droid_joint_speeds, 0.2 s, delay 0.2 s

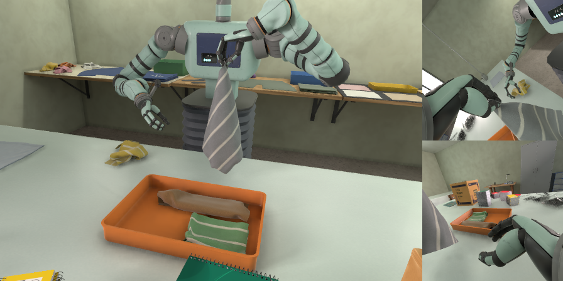R joints 8 49 -26 127 58 -43 75, 396 -117 161, 0 81 -59, 100 0 1, 33, tips 12 17 104, 18 62 105, 3 62 105. L joints 57 52 -21 113 135 -94 7, 403 96 381, -3 -26 -96, -4 97 -26, 0, tips 12 -39 102, 18 -42 105, 7 -46 105. Torso joints 280. Base. Camera 1253 263 470, -90 -22 -37, -25 97 3

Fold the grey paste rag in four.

[-0.02, 0.00, 0.00, 0.00, 0.00, 0.05, -0.03, 0.60, 0.000, 0.000, 0.000, 0.000, 0.000, 0.000, 0.000, 0.000, 0.000, 0.03, -0.03, -0.02, -0.05, 0.08, -0.09, -0.13, 1.00, 0.000, 0.000, 0.000, 0.000, 0.000, 0.000, 0.000, 0.000, 0.000, 0.000, 0.000, 0.000, 0.00]
